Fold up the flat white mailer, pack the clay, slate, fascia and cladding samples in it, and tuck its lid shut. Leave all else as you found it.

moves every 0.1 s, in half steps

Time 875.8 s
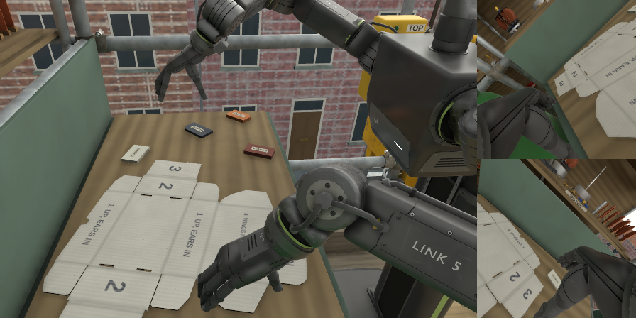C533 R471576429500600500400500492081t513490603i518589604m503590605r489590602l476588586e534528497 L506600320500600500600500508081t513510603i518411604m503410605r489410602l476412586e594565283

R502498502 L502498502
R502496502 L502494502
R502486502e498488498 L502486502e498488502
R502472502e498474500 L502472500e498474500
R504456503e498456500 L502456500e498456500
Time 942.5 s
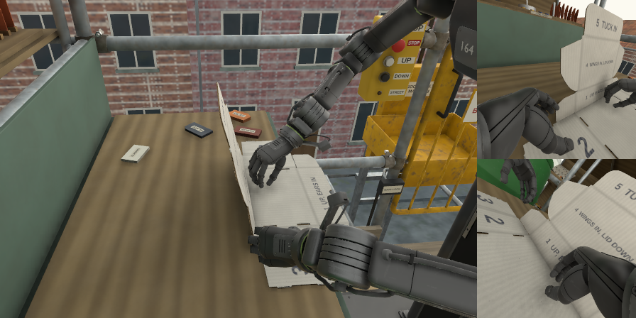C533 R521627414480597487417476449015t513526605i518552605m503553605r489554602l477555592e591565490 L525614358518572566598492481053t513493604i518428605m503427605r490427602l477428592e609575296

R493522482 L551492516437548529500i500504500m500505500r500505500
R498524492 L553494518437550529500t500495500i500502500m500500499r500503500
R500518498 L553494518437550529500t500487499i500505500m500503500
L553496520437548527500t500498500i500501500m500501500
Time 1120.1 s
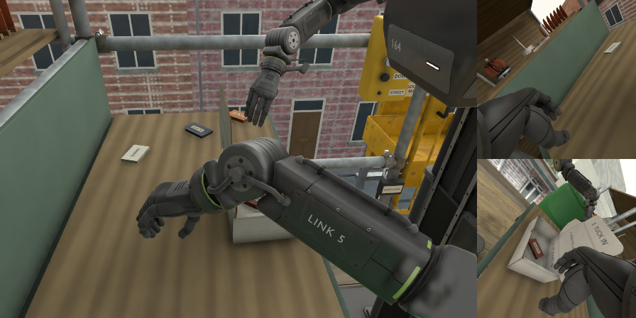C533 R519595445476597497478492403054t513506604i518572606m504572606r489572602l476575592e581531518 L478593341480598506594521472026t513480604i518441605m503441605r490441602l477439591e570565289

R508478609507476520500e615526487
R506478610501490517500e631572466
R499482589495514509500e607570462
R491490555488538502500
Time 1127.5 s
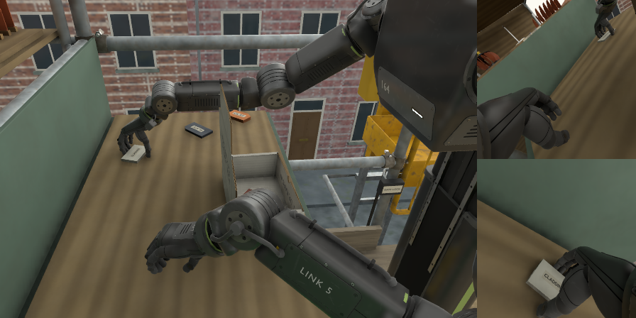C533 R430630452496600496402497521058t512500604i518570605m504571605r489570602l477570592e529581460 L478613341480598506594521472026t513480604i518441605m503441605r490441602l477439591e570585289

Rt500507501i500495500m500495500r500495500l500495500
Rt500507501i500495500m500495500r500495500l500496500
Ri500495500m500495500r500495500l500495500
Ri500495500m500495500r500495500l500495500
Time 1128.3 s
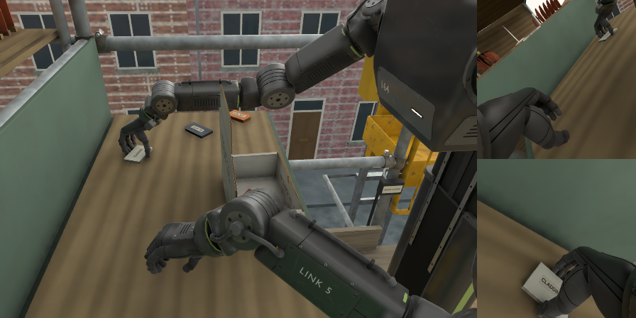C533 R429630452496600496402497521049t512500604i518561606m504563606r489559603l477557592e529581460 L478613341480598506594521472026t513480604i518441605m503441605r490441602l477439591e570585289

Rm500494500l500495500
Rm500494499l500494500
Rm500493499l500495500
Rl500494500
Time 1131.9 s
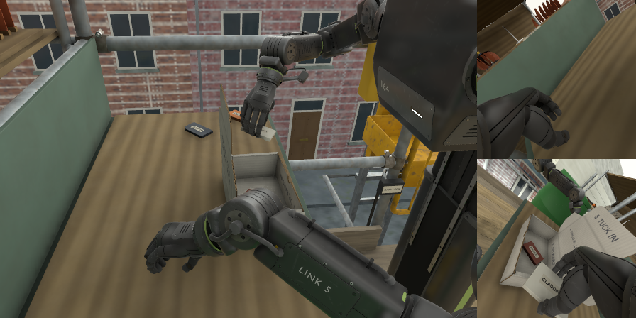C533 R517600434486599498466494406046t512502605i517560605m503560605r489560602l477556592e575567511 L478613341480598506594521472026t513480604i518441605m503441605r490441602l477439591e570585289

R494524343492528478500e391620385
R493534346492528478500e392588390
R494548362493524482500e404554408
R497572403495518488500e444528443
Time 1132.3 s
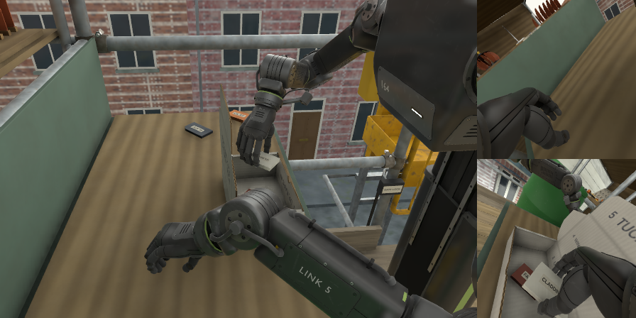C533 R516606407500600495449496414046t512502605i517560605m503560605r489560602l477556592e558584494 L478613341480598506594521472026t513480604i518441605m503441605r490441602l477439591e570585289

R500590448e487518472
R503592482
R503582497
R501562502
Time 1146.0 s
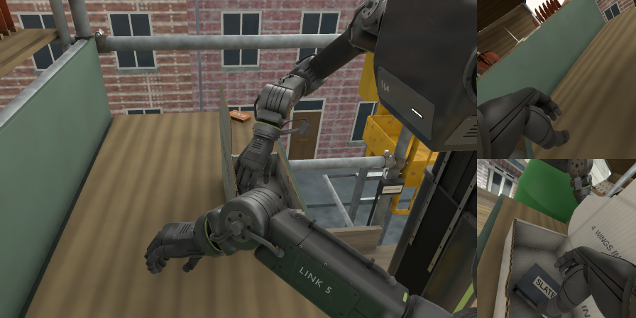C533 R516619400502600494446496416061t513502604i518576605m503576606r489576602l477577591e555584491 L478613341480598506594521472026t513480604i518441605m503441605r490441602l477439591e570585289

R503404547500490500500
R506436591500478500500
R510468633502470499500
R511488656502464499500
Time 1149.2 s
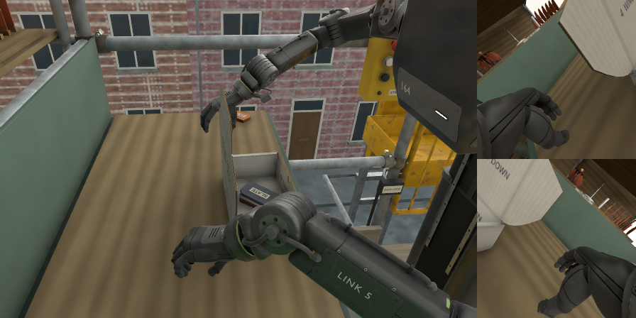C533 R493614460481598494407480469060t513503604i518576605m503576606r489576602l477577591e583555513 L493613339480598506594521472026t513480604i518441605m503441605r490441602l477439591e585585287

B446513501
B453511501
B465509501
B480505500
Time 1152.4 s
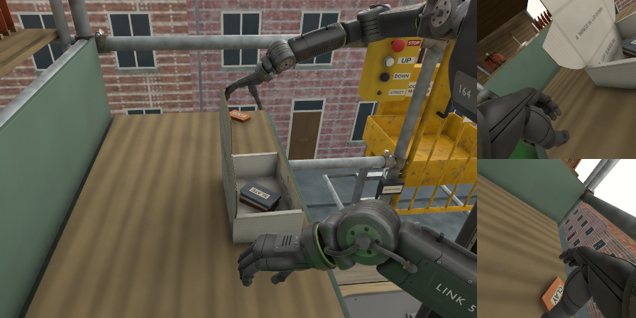C533 R507614504491600497408493538081t513478597i518598599m503599600r489599597l476596579e604552511 L515613336480598506594521472026t513480604i518441605m503441605r490441602l477439591e607585284

R487498584499536493500t500514505i500491503m500495501
Rt500501501i500500499m500501500
R500498513502508499500t500497499i500503499m500502500
Ri500505498
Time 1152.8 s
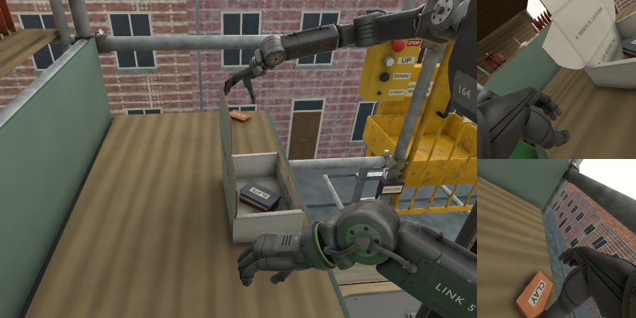C533 R505614515494600497414496552081t513483600i518596599m503598600r489599597l476596579e602555509 L515613336480598506594521472026t513480604i518441605m503441605r490441602l477439591e607585284

hold
R502498499500500500500
hold
hold
hold
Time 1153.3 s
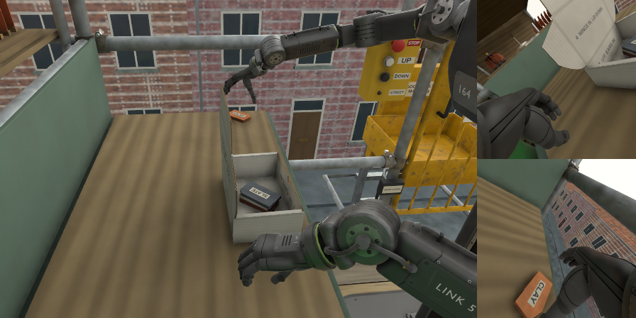C533 R505614515494600497415496552081t513481599i518598599m503598600r489599597l476596579e602555509 L515613336480598506594521472026t513480604i518441605m503441605r490441602l477439591e607585284

R502526499500506500500
R502552499500510500500
R500568497500512500500
R500566497
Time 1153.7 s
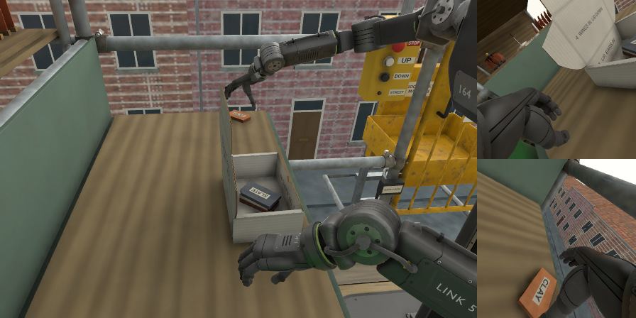C533 R504620515494600497417497556081t513481599i518598599m503598600r489599597l476596579e600560507 L515613336480598506594521472026t513480604i518441605m503441605r490441602l477439591e607585284

R500558497500506500500
R503550497
R503532497
hold
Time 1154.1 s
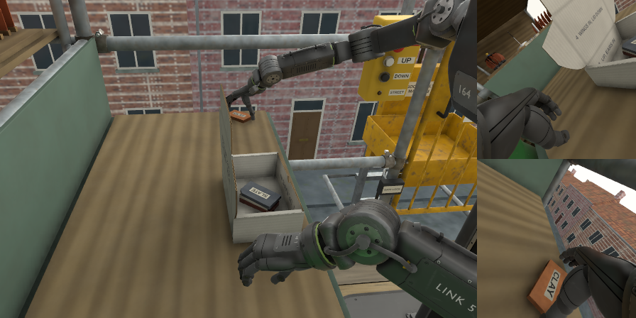C533 R504629515494600497418497558081t513481599i518598599m503598600r489599597l476596579e599565504 L515613336480598506594521472026t513480604i518441605m503441605r490441602l477439591e607585284

R502504499
hold
hold
hold
Rt500506503i500496503m500495503r500494503l500495504
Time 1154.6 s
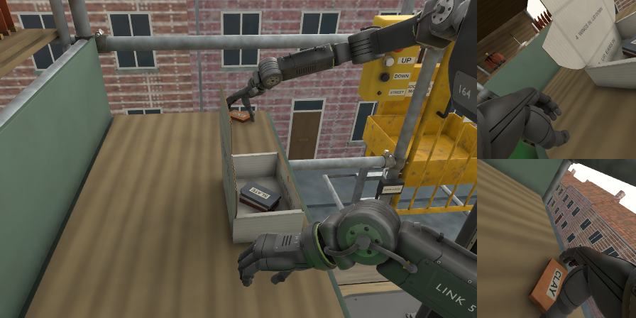C533 R504630515494600498418497558081t513481599i518598599m503598600r489599597l476596580e599566504 L515613336480598506594521472026t513480604i518441605m503441605r490441602l477439591e607585284

hold
Ri500495503m500495503r500494503
Ri500493503m500495502r500495503l500494504
Ri500494503m500495502r500496502l500494504
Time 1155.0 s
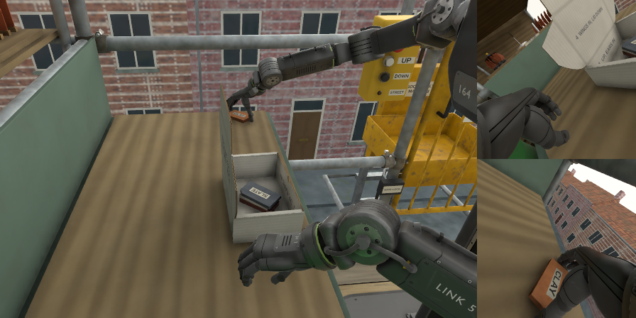C533 R504630515494600497418497558081t513487602i518591603m503591604r489591601l476589585e599566504 L515613336480598506594521472026t513480604i518441605m503441605r490441602l477439591e607585284

Rt500503501m500495501r500495501l500495503
Rt500503502i500497502m500496501r500495500l500497502
Ri500496501m500494500r500495500
Rt500503501i500496500m500495500r500495500
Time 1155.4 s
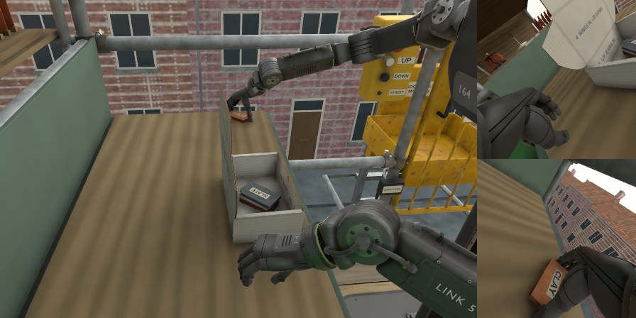C533 R504630515494600497418497558081t513489603i518586605m504586605r489586602l476585587e599566504 L515613336480598506594521472026t513480604i518441605m503441605r490441602l477439591e607585284

Rt500504501i500494500m500495500r500494500l500497502
Ri500494500m500495500r500495500l500496502
Rt500507501i500494500m500495500r500495500
Rt500504501i500499500m500495500r500494500l500497501
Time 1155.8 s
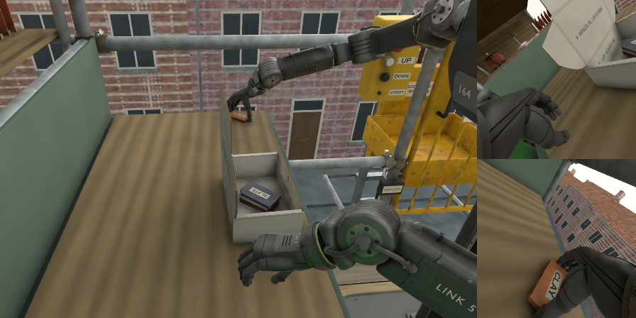C533 R504630515494600497418497558077t513491603i518580605m504580605r489580602l476581589e599566504 L515613336480598506594521472026t513480604i518441605m503441605r490441602l477439591e607585284

Rt500505501i500498500m500499500r500499500l500496502
Rt500510502i500495501m500499500r500499500l500495502
Rt500516503i500492501m500498500r500498500
Rt500518503i500491501m500496500
hold
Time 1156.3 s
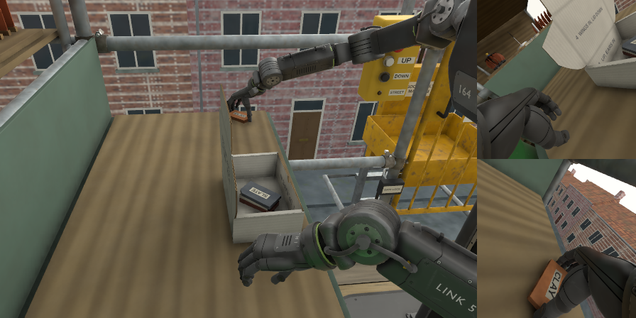C533 R504630515494600497418497558075t513493604i518580605m504580605r489580602l477576591e599566504 L515613336480598506594521472026t513480604i518441605m503441605r490441602l477439591e607585284

R502486499r500497501
R502464499t499516502
R502438499501498502500
R503416495
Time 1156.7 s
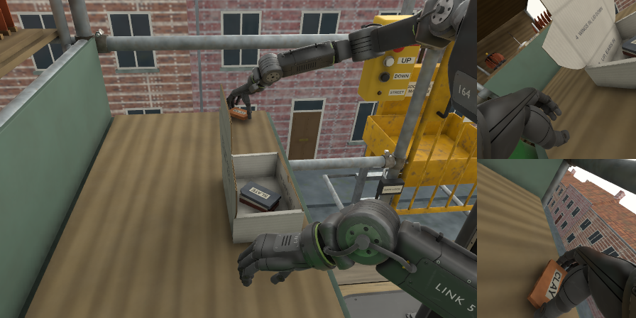C533 R504626515494600498418496558075t513493604i518580605m503580605r489580602l477576592e600564505 L515613336480598506594521472026t513480604i518441605m503441605r490441602l477439591e607585284

R507408481504484502500
R513414456508464504500r501498500e521428532
R519430429512442505500
R524448410514430507500
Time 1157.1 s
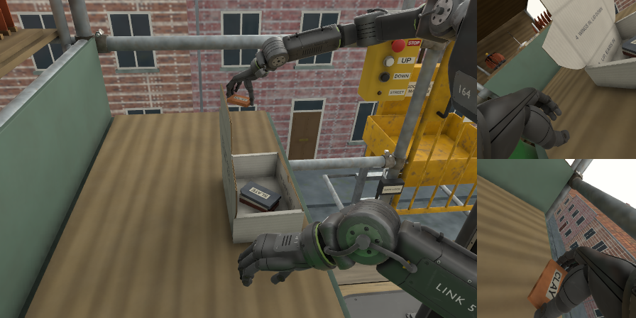C533 R505613511493600500412494548075t513493604i518580605m503580605r490580602l477576592e603553510 L515613336480598506594521472026t513480604i518441605m503441605r490441602l477439591e607585284

R526462403515422508500
R526470400515420508500
R526472400515418508500
R526470400515418508500
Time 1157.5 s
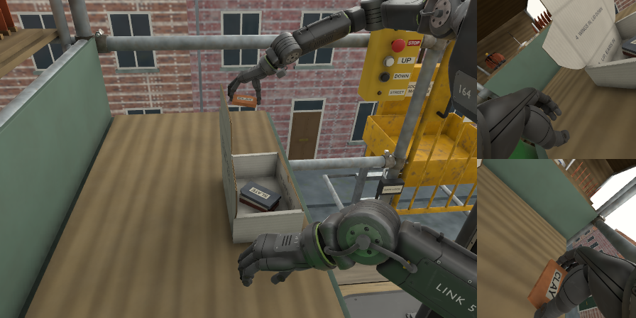C533 R508607496487599505401487506075t513493604i518580605m504580605r490580602l477576592e606542513 L515613336480598506594521472026t513480604i518441605m503441605r490441602l477439591e607585284

R528472399515418508500
R527470402515420508500
R527470402516420510500
R527472402515420511500
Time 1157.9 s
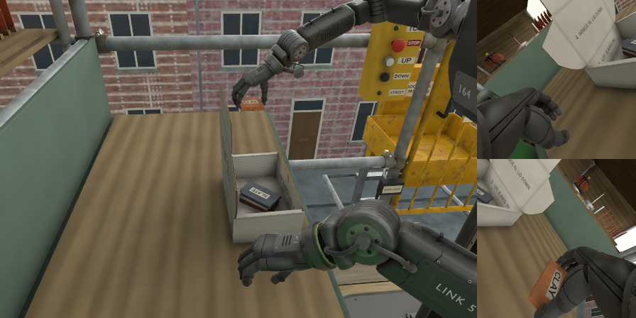C533 R513602479479598506412484455075t513493604i518580605m504580605r490580602l477576592e607537514 L515613336480598506594521472026t513480604i518441605m503441605r490441602l477439591e607585284

R526472400515418511500
R525472401513418510500
R525470401515418508500
R525470401515418508500
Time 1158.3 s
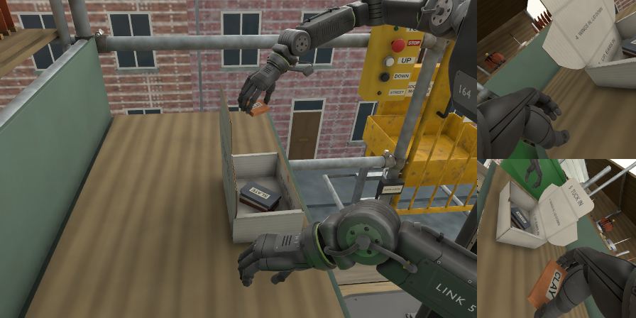C533 R517598463472596504442486420075t513493604i518580605m504580605r490580602l477576592e605541513 L515613336480598506594521472026t513480604i518441605m503441605r490441602l477439591e607585284

R524470397515420508500
R521474391514422507500
R514486376507446499500
R501508361500484484500
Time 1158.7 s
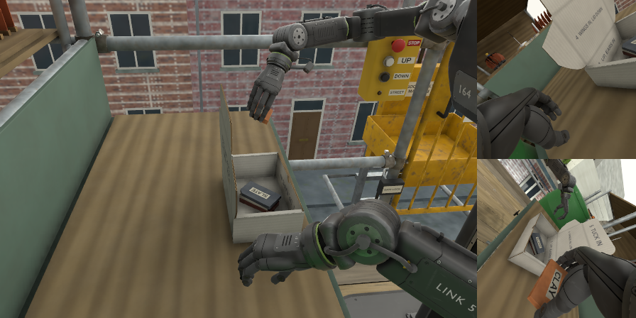C533 R520594445468595498481492402075t513493604i518580605m504580605r490580602l477576592e599554509 L515613336480598506594521472026t513480604i518441605m503441605r490441602l477439591e607585284

R488524348494520471500t501515502r499497500
R480536342491542464500
R478540339488550461500
R478544339486554462500
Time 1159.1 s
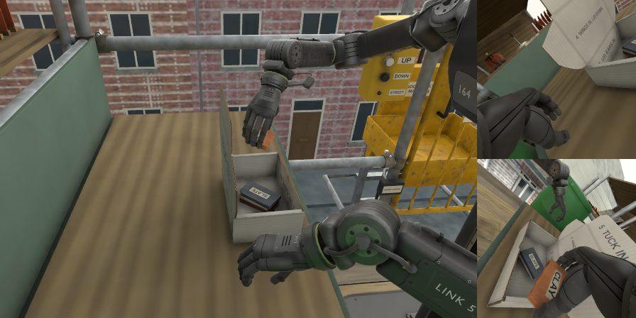C533 R518600420486599498465493407075t514493604i518580605m503580605r489580602l477576592e583569494 L515613336480598506594521472026t513480604i518441605m503441605r490441602l477439591e607585284

R483556361487548466500
R489578400491536476500
R497588443494522487500
R501584476t499515502r501497500
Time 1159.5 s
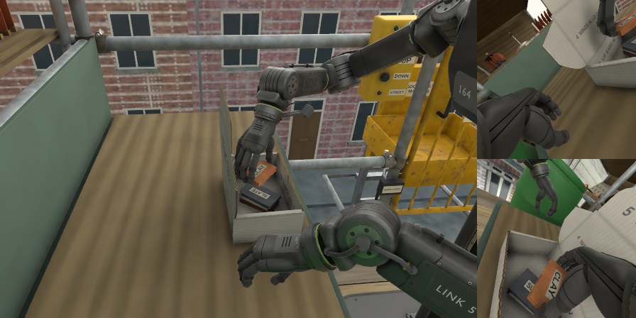C533 R516611401502600494444496417075t514493604i518580605m503580605r489580602l477576592e576580478 L515613336480598506594521472026t513480604i518441605m503441605r490441602l477439591e607585284

R502568493499504498500
R501550502
R501532502
R501518502
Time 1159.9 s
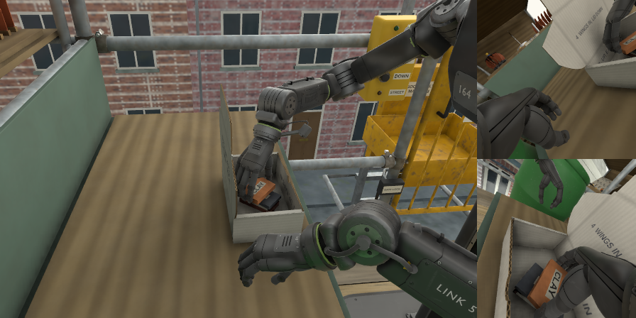C533 R516621400503600494443496418075t513493604i518580605m503580605r490580602l477576592e578583476 L515613336480598506594521472026t513480604i518441605m503441605r490441602l477439591e607585284

hold
hold
hold
Rt498515502
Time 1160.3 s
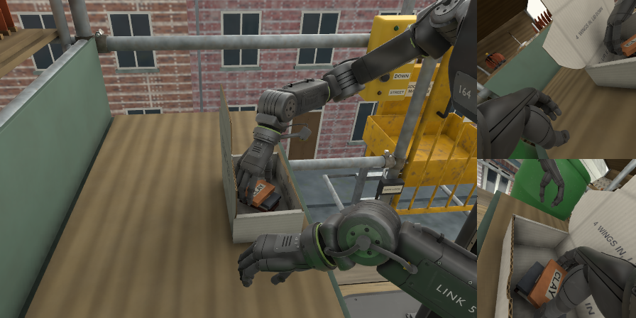C533 R516622400502600494443496418075t513493604i518580605m503580605r490580602l477576592e578583476 L515613336480598506594521472026t513480604i518441605m503441605r490441602l477439591e607585284

hold
hold
R503500500
R503502500
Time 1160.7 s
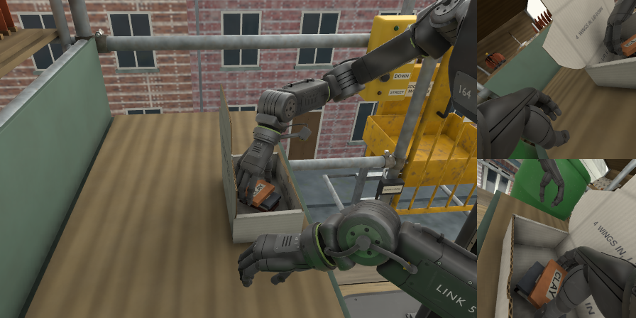C533 R516622400502600494443496418075t512493604i518580605m503580605r490580602l477576592e579583476 L515613336480598506594521472026t513480604i518441605m503441605r490441602l477439591e607585284

R503504500
hold
hold
R501498502
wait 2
Rt501515502
R503500500t500512502i499492501
Rt500505501i500497500m500498500r500499500
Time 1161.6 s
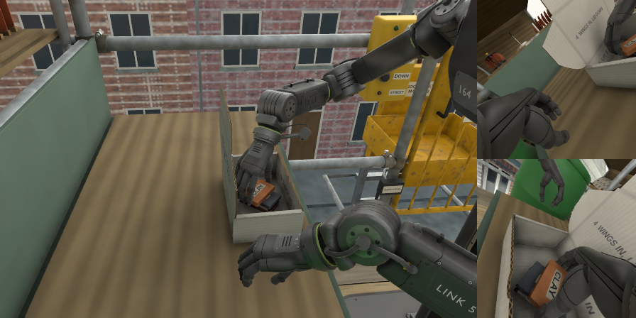C533 R516622400502600494443496418076t512492604i518581605m503581605r490580602l477576592e579583476 L515613336480598506594521472026t513480604i518441605m503441605r490441602l477439591e607585284

Rt499500500i500501500m500501500r500501500
Rt500499500l500501500
Rt500499500i500502500m500502500r500502500l500502499
Rt500498500i500502500m500502500r500503500l500503499
Rt500497499i500504500m500505500r500505500l500505498
Rt500495498i500507499m500508500r500507500l500510495
Rt500498499i500506499r500506500l499511494
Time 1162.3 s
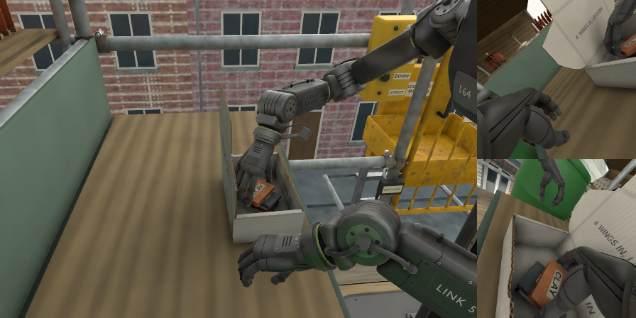C533 R516622400502600494443496418081t512488603i518587605m503587605r489587602l477580590e579583476 L515613336480598506594521472026t513480604i518441605m503441605r490441602l477439591e607585284

Rr500504500
R502496499t500501501l499506497
R500474500r500501500
R501446502
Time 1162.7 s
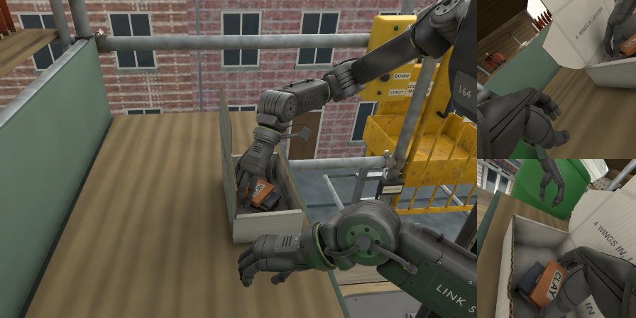C533 R516622400502600494443496418081t512487602i518591604m503590605r489591602l477587586e578583476 L515613336480598506594521472026t513480604i518441605m503441605r490441602l477439591e607585284

R505416503500504503500
R509400505498510504500
R520416512495526512500
R532444520491540518500
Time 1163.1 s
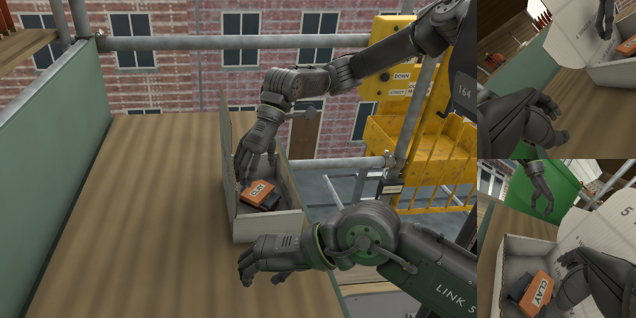C533 R517607401499600493438494422081t512488603i518591604m503591605r489591602l476589585e577580479 L515613336480598506594521472026t513480604i518441605m503441605r490441602l477439591e607585284

R540472524489548522500
R540486524487548522500
R530492517490536516500
R518496509
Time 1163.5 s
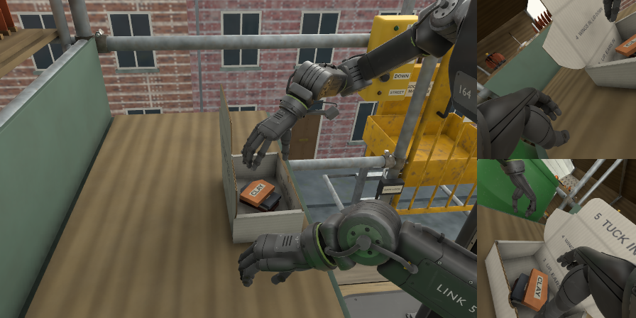C533 R522603404485598488421481441081t512488603i518591604m503591605r489591602l476589585e587583484 L515613336480598506594521472026t513480604i518441605m503441605r490441602l477439591e607585284

R508498504498508504500
R503500500
hold
hold
R503496500 L503496500
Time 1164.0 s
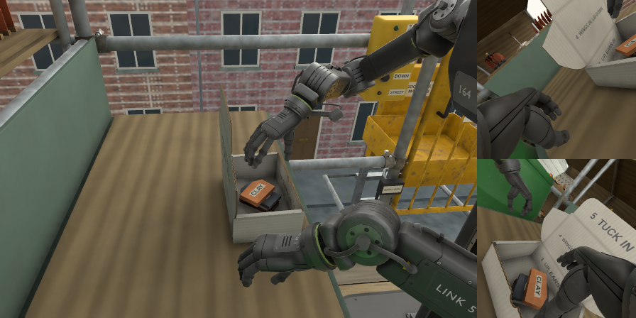C533 R523603405483598488420479444081t512488603i518591604m503591605r489591602l476589585e588584485 L515613336480598506594521472026t513480604i518441605m503441605r490441602l477439591e607585284

R503486500e499488498 L503486500e498486501
R503468500e499470498 L503468500e498468501
R503450500e499454498 L503448500e497452500
R503436500e496444498 L503434500e497444500
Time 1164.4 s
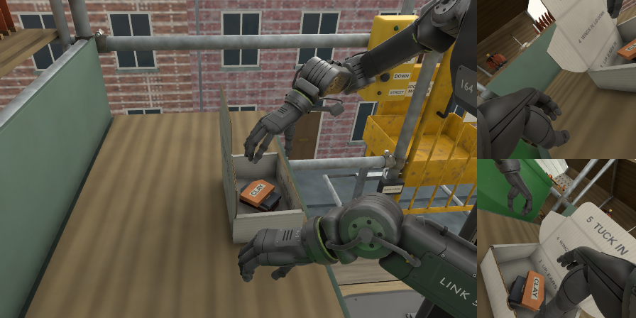C533 R523599405483598488420479444081t512488603i518591604m503591605r489591602l476589585e588580485 L515609336480598506594521472026t513480604i518441605m503441605r490441602l477439591e607581284

R503432500e494442499 L502432499e497442500
R502438499e496442498 L502438499e497444500
R500444500e499446498 L502444499e498446501
R500450500e502448499 L501448502e498446501
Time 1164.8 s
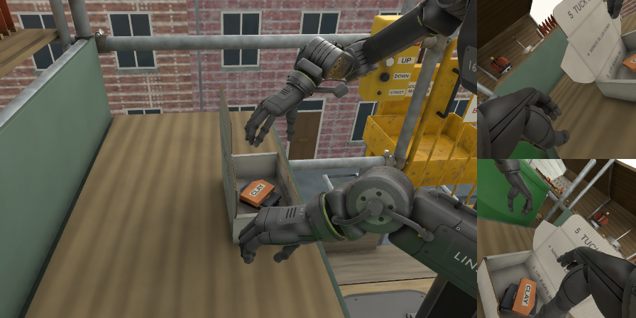C533 R523589405483598488420480444081t512488603i518591604m503591605r489591602l476589585e588571484 L515598336480598506594521472026t513480604i518441605m503441605r490441602l477439591e607571284

R503458500e504450499 L501458502e501450504
R503474500e504466499 Le501466504
hold
hold
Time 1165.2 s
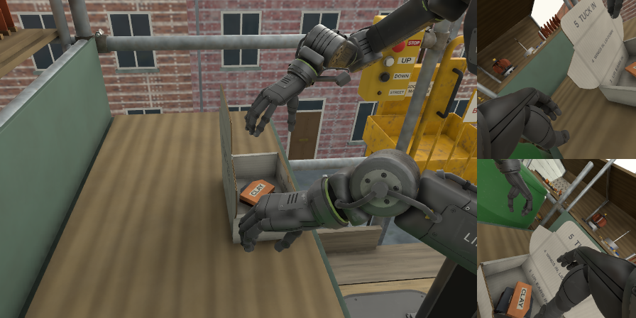C533 R523584405483598488420479444081t512488603i518591604m503591605r489591602l476589585e589564484 L515593336480598506594521472026t513480604i518441605m503441605r490441602l477439591e607565284

hold
hold
E509498
E533491
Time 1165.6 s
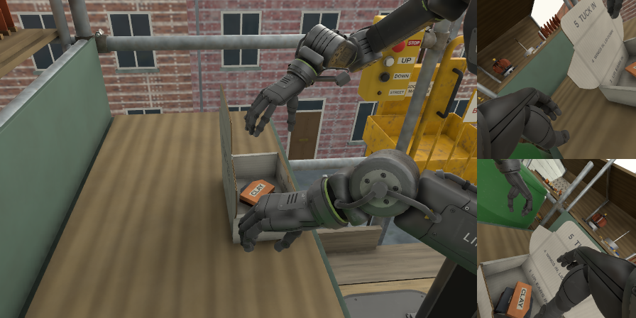C533 R523584405483598488420479444081t512488603i518591604m503591605r489591602l476589585e589564484 L515593336480598506594521472026t513480604i518441605m503441605r490441602l477439591e607565284

E565483
E592476
L502498499 E602473
E591476
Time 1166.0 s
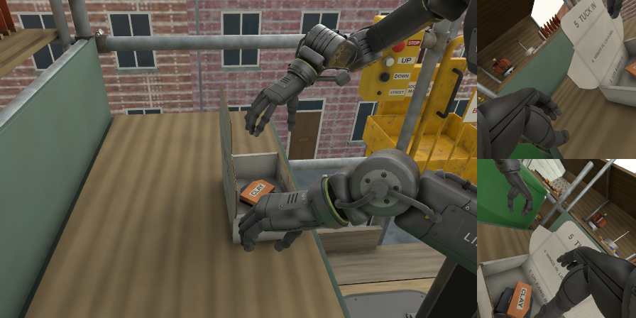C533 R523584405483598488420479444081t512488603i518591604m503591605r489591602l476589585e589564484 L515593336480598506594521472026t513480604i518441605m503441605r490441602l477439591e607565284

E561484
hold
hold
hold
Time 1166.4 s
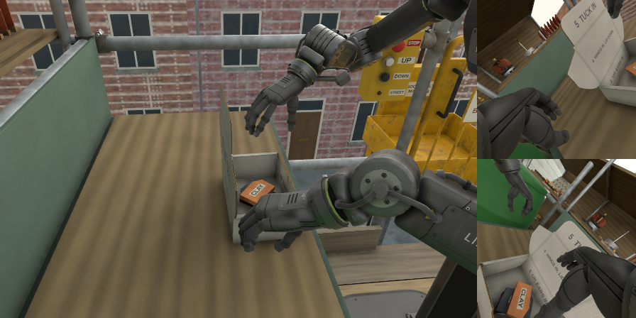C533 R523584405483598488420479444081t512488603i518591604m503591605r489591602l476589585e589564484 L515593336480598506594521472026t513480604i518441605m503441605r490441602l477439591e607565284

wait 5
Rt500501500i500499500
Rm500499500r500499500
Ri500499500l500499500
hold
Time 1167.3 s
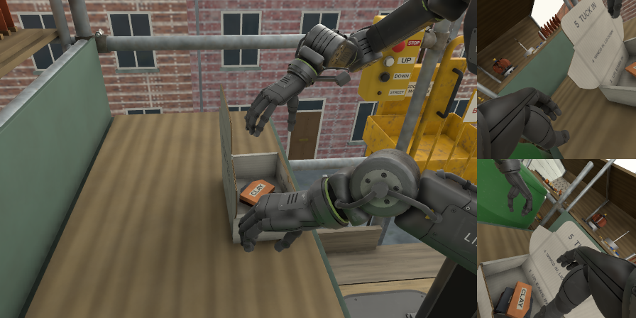C533 R523584405483598488420479444081t512489603i518589604m503590605r489590602l476588586e589564484 L515593336480598506594521472026t513480604i518441605m503441605r490441602l477439591e607565284

hold
Rl500499501
hold
hold
Rl500501500
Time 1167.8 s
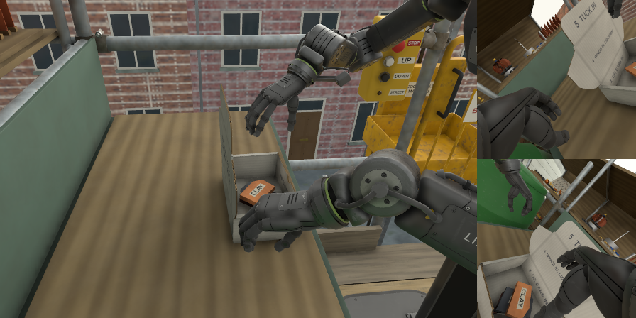C533 R523584405483598488420479444081t512489603i518589604m503590605r489590602l476587586e589564484 L515593336480598506594521472026t513480604i518441605m503441605r490441602l477439591e607565284

hold
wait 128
R503494536492506515500t500509502i500493502m500496501r500496500l500497501 L521494529499494520500t500503500i500497500m500496500r500496500l500497500
R503488574482510531500t500515502i500487502m500491501r500491500l500493504 L540486561498488539500t500509500i500491500m500491500r500491500l500494500
R505482613475514548500t500517501i500485501m500488500r500487500l500490505 L559478592499482559500t500514500i500486500m500486500r500488500l500486500
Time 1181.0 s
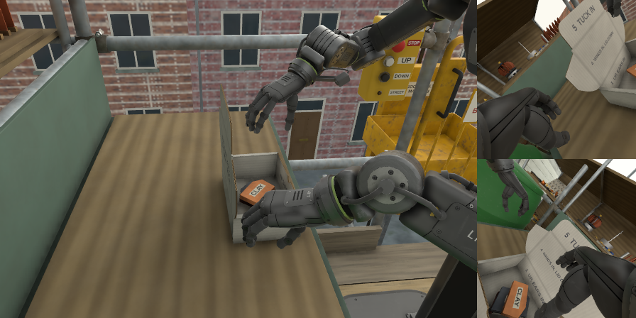C533 R522583409477596485420472447075t512496604i518582606m503586606r489586602l477583588e594563489 L517593339472596505592529474033t513483604i518438605m503437605r490437602l477436591e611568286

R508478634470516557500i500489500m500489500r500487500l500490503 L569472607498478569500t500517500i500483500m500484500r500486500l500486499
R507476641469516561500t500504500i500498500m500489500r500494500l500496501 L570472613499476573500t500518500i500483500m500483500r500483500l500487497
R506476635469514563500t500502500i500497500m500495500r500494500l500497501 L563478610499476573500t500517499i500484499m500483500r500484500l500489496
R502472591473514559500i500501500m500499500 L538500603500480563500l499491496e600562663
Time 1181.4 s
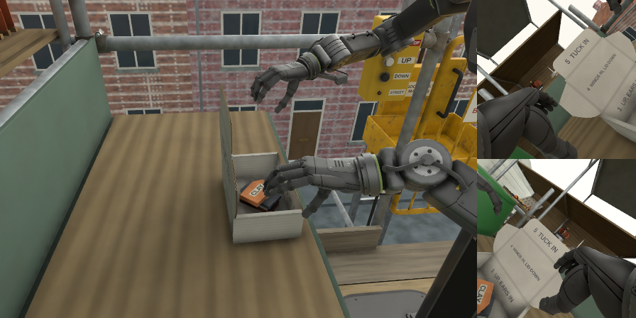C533 R522579428450582473428443460054t512507604i518573606m503573606r489575602l477575591e618558500 L525588355441581499580558484071t513502605i518418605m503419606r490420603l477420590e628584306

R496468537477514550500t500507500i500498500 L509528600497484549500r500493500l499494497e548536630
R486458464484512539500t500501500m500498500 L481550586499492531500e486518581
R479452404488510528500t500503500m500498500 L462558567l500498499e452506546
R475446366489506522500t500497500m500498500l500501499 L465544538e457502521
